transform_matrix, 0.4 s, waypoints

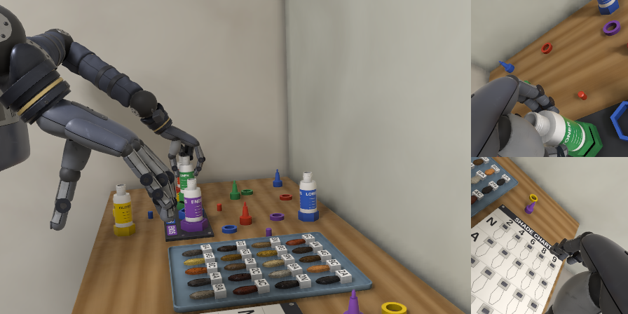R 406 -315 237, 0 0 -100, 96 30 0, 96, tips 15 -12 123, 21 106 124, 4 106 125, -13 107 122, -28 104 102. L 375 492 114, 0 0 -100, -93 -37 0, 34, tips 15 -19 124, 24 -69 125, 6 -68 126, -10 -43 56, -22 -42 51. Base. Camera 573 -849 395, -5 98 -18, 100 4 -5
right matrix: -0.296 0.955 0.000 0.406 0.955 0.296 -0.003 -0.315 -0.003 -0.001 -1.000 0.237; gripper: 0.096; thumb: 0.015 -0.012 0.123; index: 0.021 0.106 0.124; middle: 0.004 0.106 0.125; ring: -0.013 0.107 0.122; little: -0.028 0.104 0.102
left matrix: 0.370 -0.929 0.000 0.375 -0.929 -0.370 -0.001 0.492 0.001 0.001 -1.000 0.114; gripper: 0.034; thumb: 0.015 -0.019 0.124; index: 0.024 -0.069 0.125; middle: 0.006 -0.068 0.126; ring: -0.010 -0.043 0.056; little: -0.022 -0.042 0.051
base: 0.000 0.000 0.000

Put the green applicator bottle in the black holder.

right matrix: -0.296 0.955 0.000 0.406 0.955 0.296 -0.003 -0.315 -0.003 -0.001 -1.000 0.238
left matrix: 0.371 -0.929 -0.001 0.375 -0.929 -0.371 -0.002 0.492 0.002 0.001 -1.000 0.103; gripper: 0.019; thumb: 0.016 -0.036 0.121; index: 0.023 -0.061 0.123; middle: 0.006 -0.060 0.123; ring: -0.010 -0.043 0.055; little: -0.021 -0.041 0.051
